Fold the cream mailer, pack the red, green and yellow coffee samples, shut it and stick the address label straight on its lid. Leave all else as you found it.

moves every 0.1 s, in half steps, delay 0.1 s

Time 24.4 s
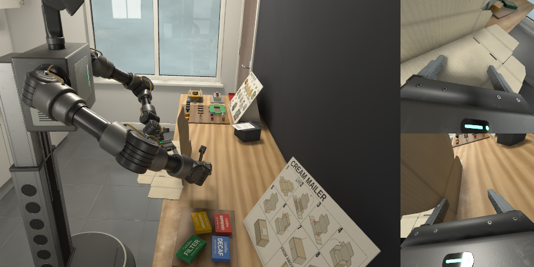C524 R499670540497539592600499504091e456604444 L469684563549551429419496441101e420620667

R543486489497500503500
R547484473487500502460
R545490455477502501471
R541508442469502501471
R528512441469504501500
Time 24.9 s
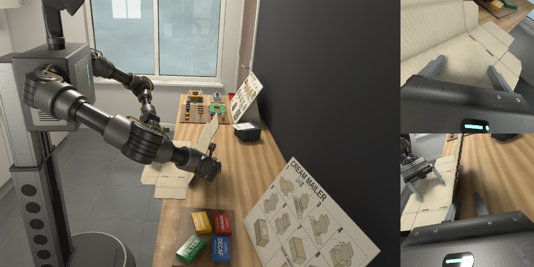C524 R510667531497552586600499504017e460596447 L469684563549551429419496441101e420620667

R505504450472506501493
R490496452475508501500
R486492454476510502500
R489496468483506501500
R497500489492502500500
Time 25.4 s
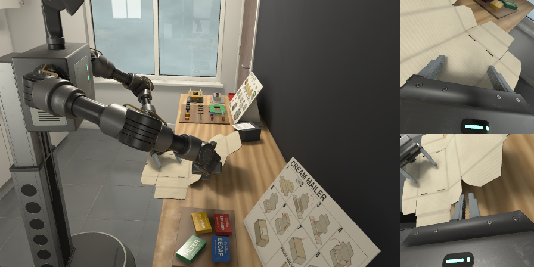C524 R509666519502569573600500497010e459584439 L469684563549551429419496441101e420620667

hold
R504502501
R501502501500500500497
R472504501494502500500 L492506512502502504500
R429506502484504502491 L489480523501506493477
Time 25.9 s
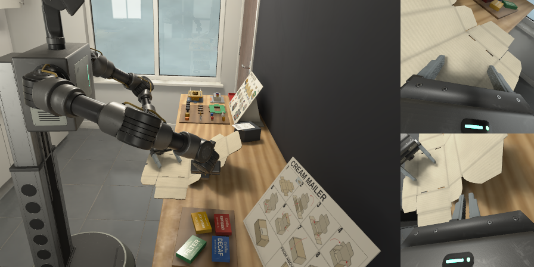C524 R506667519503571571600500496009e459583438 L468684564549551429419497442101e419620668

R400506502479506502500e485464467 L468468531495506490500
R390502504476506502500e489466476 L432476538493504493462e451492550
R410508526478502506500e509480514 L404492541493504496500e435502552
R448514558482498511500 L401498542493504496475e427504549
R472520580484496515500 L407500541491504497500e424502546
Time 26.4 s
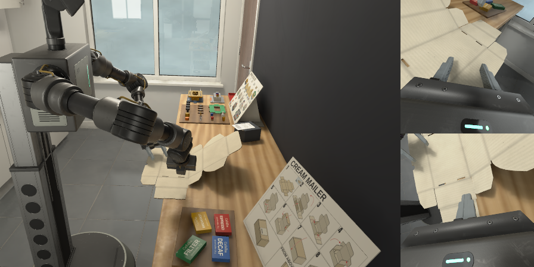C524 R485668522503582557600502493000e457577434 L453679572550545426417501445056e410619678

R479522587482496516500 L408502543491504497492e422500542
R476522584484496515500 L405500543493504496500e424496541
R473518582485496516500 L402498540493504493500e425492536
R472518580485496516500 L432518526491502495500
R474518583485496513500 L471544511493500496500
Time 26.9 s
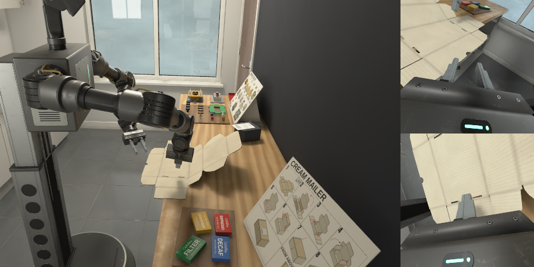C524 R477674547487589543598517495000e469578467 L428680584549537421415500448041e387619690

R481534578489496515500 L496562502493500496500
R490552573495498514500 L503564500491500495500
R496550548497500509500 L501546499
R496534521 L499520499499500499500
R499520501500500500500
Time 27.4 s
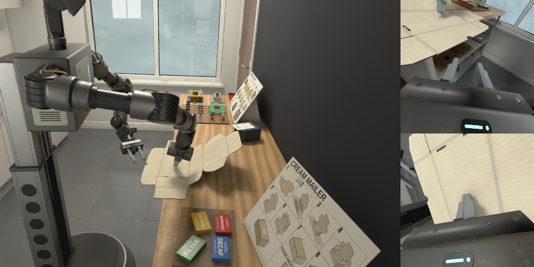C524 R475684562478590537596526495000e469586486 L427692584550531419415500448041e385627685

R500518497 L501500499
R500516497 L527500498
R500516497 L564498496
L562480498501500501500
L534458499504500504500e526466516
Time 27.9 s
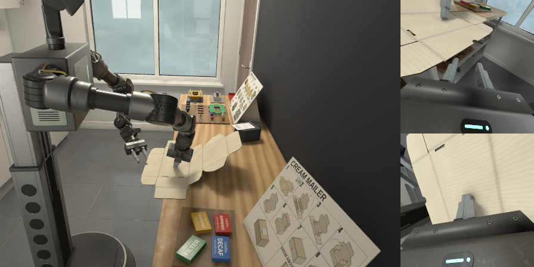C524 R475685562478590538597526495000e469588487 L435691583550531419415500448040e390626684

L518440498510500507500
L520436497514500508500
L531436496516502509500
L542442496516502509500
L558452497516502509500
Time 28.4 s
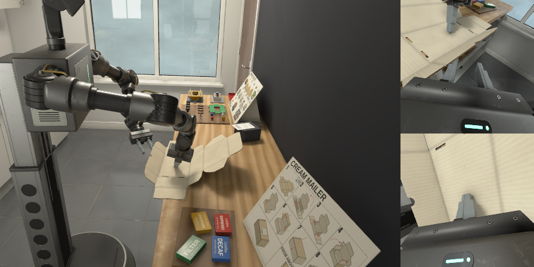C524 R475685562478590538597525496000e469588487 L442676583547545424415500447041e397613689

L568466498516502509500
L572484499514500508500
L569502499514500508500e563466477
L557512498513500507500
L547518500511500505500
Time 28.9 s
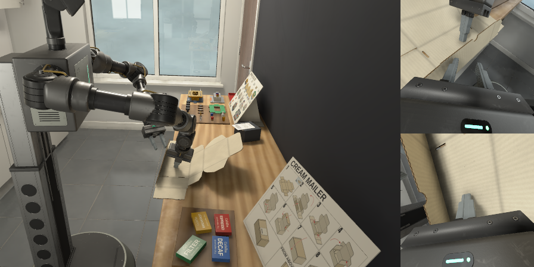C524 R475685562478590538597525495000e469588487 L458673583542559431415500448040e412603685

L533518500
L521516501503500500500
L513510501
hold
hold
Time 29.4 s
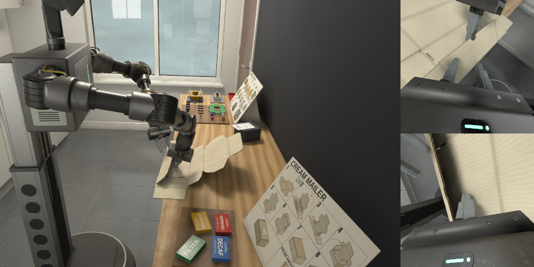C524 R475685562479590538597525495000e469588487 L462676583541561433415500448040e415603682

hold
L493494502497500497500
R496516499 L475480501493500496500
R496518499500500492500 L453478500487500493500
R496518499499500477500 L438484502484500491500
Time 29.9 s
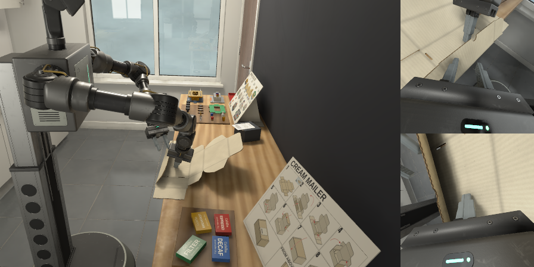C524 R475685562481590538597523495000e469587487 L457672583543557430415500448041e410604686

R496520499499500469500 L429502502483500489500
R496520499499500466500 L428518501483500489500
R497520497498500476500 L449522502487500493500
L479510502
hold
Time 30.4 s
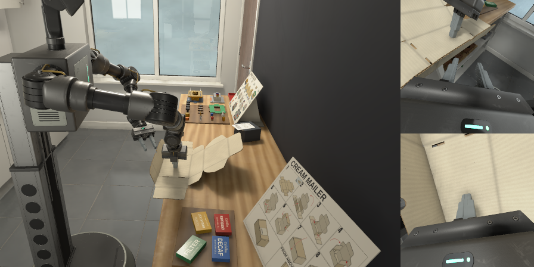C524 R475685562503593538600499495000e469586484 L442674583547545424415500448041e396612689

L503502500500500500500
R499520499499498501500
hold
hold
hold
hold
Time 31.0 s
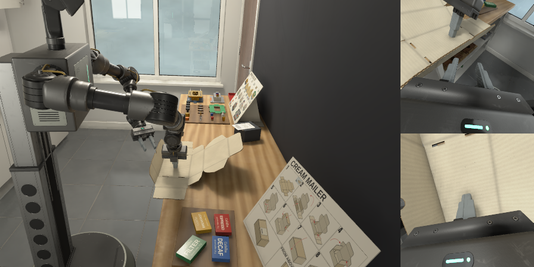C524 R475685562502593538600500495000e469586485 L442675583547545424415500448041e396612689

L506502500
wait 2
L503502500
hold
L504504507500504500484e507490501
L511510527501518501500
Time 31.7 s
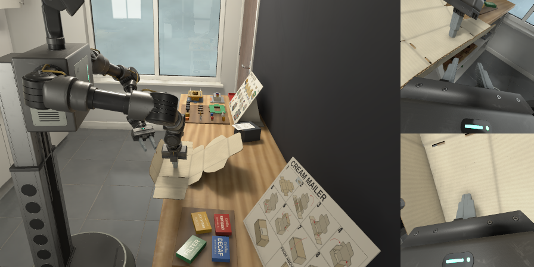C524 R475685562502593538600500496000e469586485 L442675583546545423414500449037e397612689

L517516546501532501478
L517520557504538501500
L517520557504538501493
L519520559504538501500
L517520557503538503494
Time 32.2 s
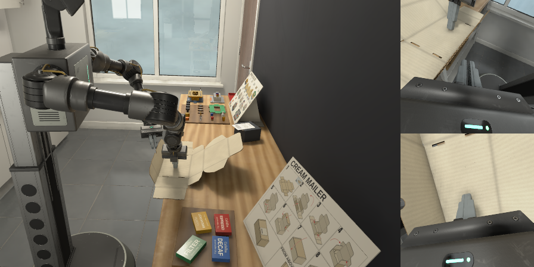C524 R475685562502593537600500496000e469586485 L446679596523547415403501475006e400603692

L517518557504538504500
L524514550504534501500
L543504527503520500500
L561496502
L565488489
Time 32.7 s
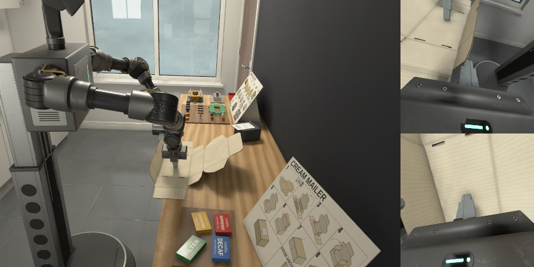C524 R475685562502593537600500496000e469586485 L455681607499550413400500501000e413598686

L562484484
L557484468
L547486453
L529488442
L511494442
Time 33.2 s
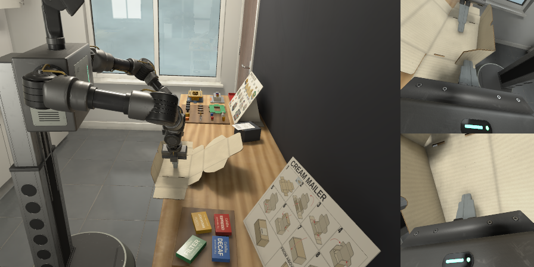C524 R475685562502593537600500496000e469586485 L467677599499550413400500501000e420598680

L493500446e512504487
L483504451e510506490
L480506462
L481510474
L484508485
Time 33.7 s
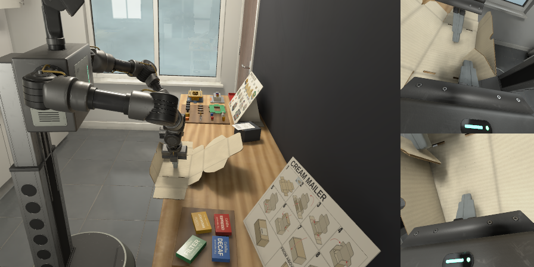C524 R475685562502593537600500496000e469586485 L463678586500550413400500501000e423600677

L490506490
L496504496
L504502504
L521494522
L533490541
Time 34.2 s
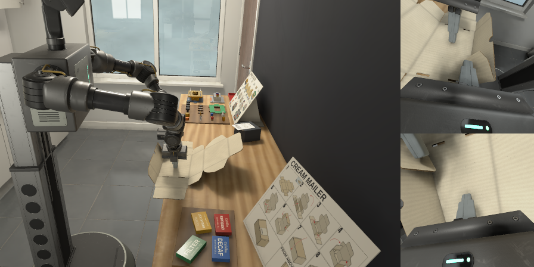C524 R475685562502593538600500496000e469586485 L463677586500550413400500501000e423600677

L529492557
L524498569500496500500
L532504574499486501500
L545508578499478501500
L551512578501476501500
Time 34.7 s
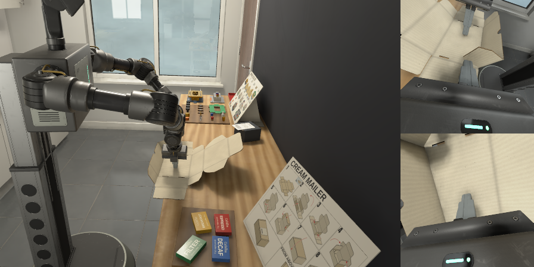C524 R475685562502593538600500496000e469586485 L470676602505549413400500494000e420598681

L545510569500478500500
L527506539500486500500
L510504512
hold
L503502500
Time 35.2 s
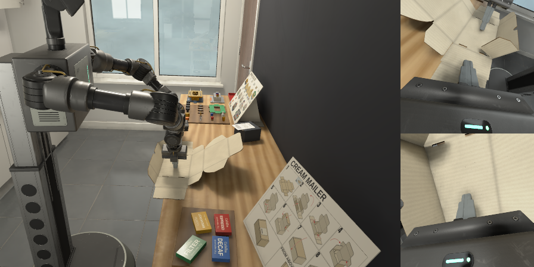C524 R475685562502593537600500496000e469586485 L477678613516550415402500481000e416599684

L511504500
L541508503
L569510505
L582510503
L582512503
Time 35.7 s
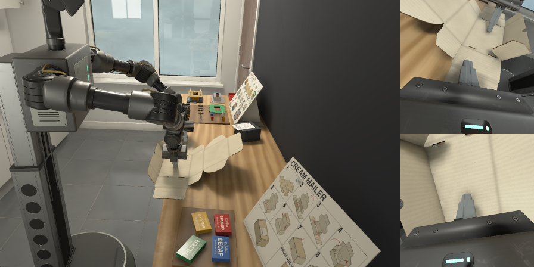C524 R475685562502593537600500496000e469586485 L489679614516550415402500482000e423602676

L582514506
L579512503
L576512492
L560512477
L532510454
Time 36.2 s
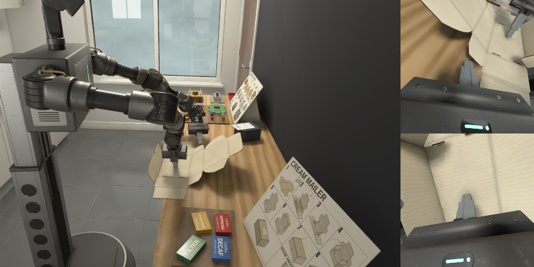C524 R475685562502593537600500496000e469586485 L508681612516550415402500482000e436609654

L498510446
L458510466
L427504487
L431484498
L449468493
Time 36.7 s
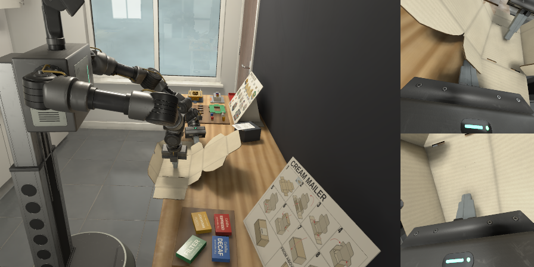C524 R475685562502593537600500496000e469586484 L497681604516550415402500481000e430605667

L462464476
L472468457
L484478441
L499492434
L515504437
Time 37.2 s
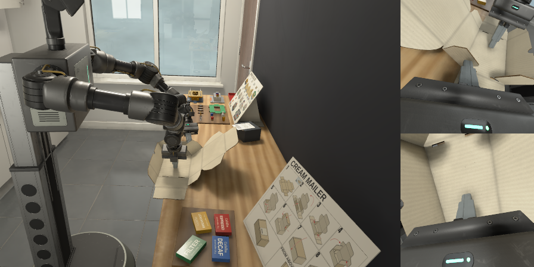C524 R475685562502593537600500496000e469586485 L491674593516550415402500481000e428601671

L524514448
L523520464
L519520477
L514516485
L511512491
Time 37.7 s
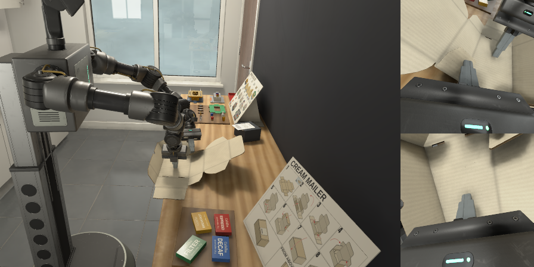C524 R475685562502593537600500496000e469586485 L495678583516550415402500481000e433605663

L507508496
L503500503
L494486519
L489478539
L491480563
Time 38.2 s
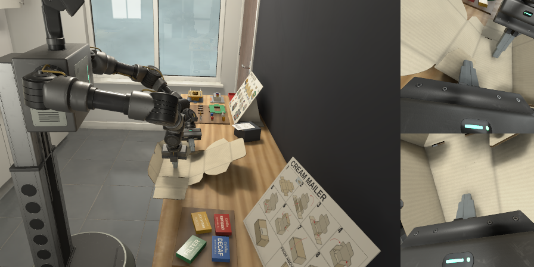C524 R475685562502593538600500496000e469586485 L494675587516550415402500481000e431603666

L495486569
L500496544
L503500514
hold
hold
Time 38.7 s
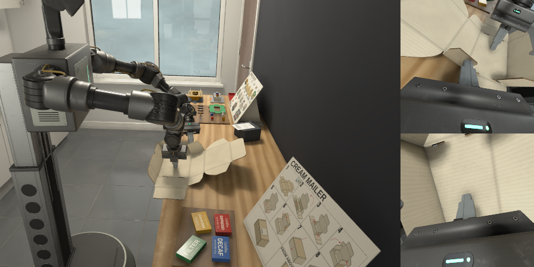C524 R475685562502593537600500496000e469586484 L493673596516550415402500481000e429600671

L496486510493506499530
L488470522484514499540
L485464527480516498500
L487466523480516498540
L499474504483512503540
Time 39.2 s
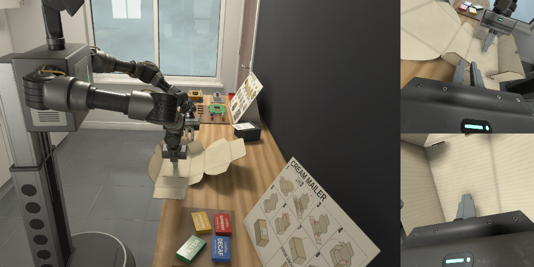C524 R475685562502593537600500496000e469586485 L490667600509540409400500490022e427600673

L514480483483510509540
L520484470483510512540
L520484467483508512540
L517484470483508512538
L517488473485508513500
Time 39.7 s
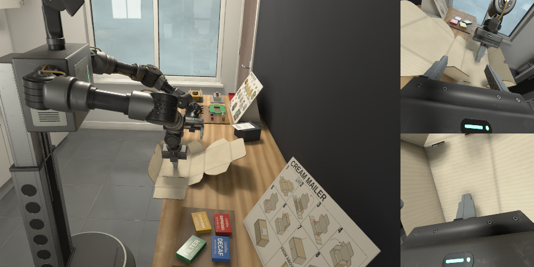C524 R475685562502593537600500496000e469586485 L493660594497525403400490501101e433604664

L518506475492504520500
L515526478498500528500
L512534481500500533500
L508532483501500531500
L491522489500500514500
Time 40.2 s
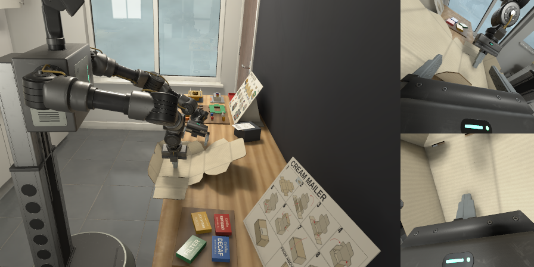C524 R475685562502593537600500496000e469586485 L496665588489519402406467504110e439611649

L474510498500500494500
L463498504499500483500
L462492506499500480500
L458494504499500483500
L455496502500500489500
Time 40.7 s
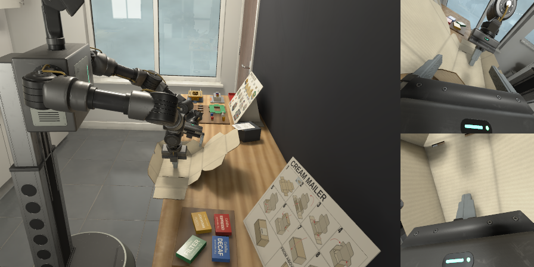C524 R475685562502593537600500496000e469586485 L487664588492520402402479503110e432609662

L453500503
L456504503
L459508503500500506500
L462512503
L472520504500500494500
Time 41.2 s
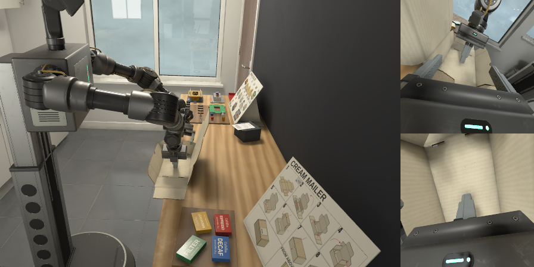C524 R475685562502593537600500496000e469586485 L476664588493520402402480503110e426608670

L483528501501500482485
L496528499501502484500
L506526497501502493472
L511524491500500497500
L511528485500500494483
